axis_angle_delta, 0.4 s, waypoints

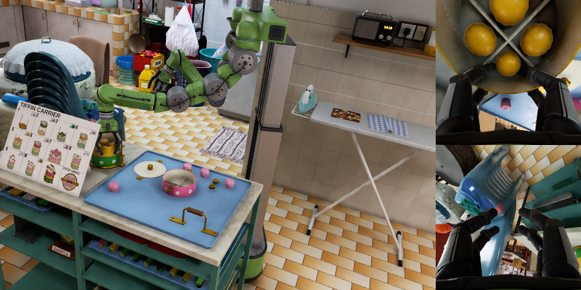R 517 -266 992, 52 -9 -85, -39 86 -33, 35, tips 18 -26 147, 18 25 146, -18 25 146, -18 -26 146. L 633 326 905, -5 14 -99, -93 -37 0, 41, tips 18 28 146, 18 -29 146, -18 -29 146, -18 29 147. Base. Camera 255 1835 1761, -6 -89 -46, -99 1 11

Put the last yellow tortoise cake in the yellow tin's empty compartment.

right position: 0.0 0.0 0.0; rotation: -0.17 0.99 0.02 0.1; gripper: 3.6; thumb: 0.0 0.0 0.0; index: 0.0 0.0 0.0; middle: 0.0 0.0 0.0; ring: 0.0 0.0 0.0
left position: 0.0 0.0 2.3; rotation: -0.26 0.33 0.91 0.3; gripper: 5.8; thumb: 0.1 0.6 0.1; index: 0.0 -1.1 0.1; middle: 0.0 0.0 0.0; ring: 0.0 0.3 0.0
base: 0.0 0.0 0.0
